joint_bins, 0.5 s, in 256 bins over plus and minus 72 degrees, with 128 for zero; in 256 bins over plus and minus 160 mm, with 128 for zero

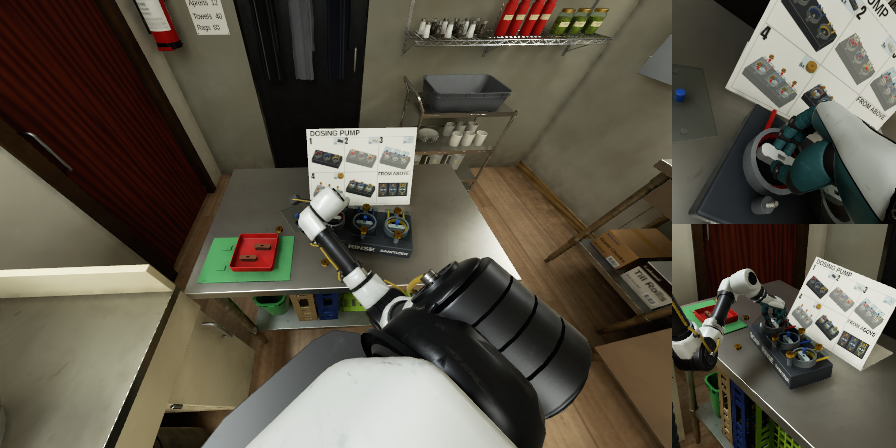R joints 10 13 102 -19 -83 49, 467 -387 87, 6 -6 -100, 63 -77 9, 11, tips 15 34 123, 23 60 125, 6 60 125, -10 43 56, -22 42 51. Torso joints 444. Base. Head -40 50. Camera 50 -54 682, 49 -41 -77, -64 -77 0

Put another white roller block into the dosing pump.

127 128 126 128 130 129 0 128 128 128 128 128 128 128 128 128 128 128 128 128 128 128 128 128 128 128 128 128
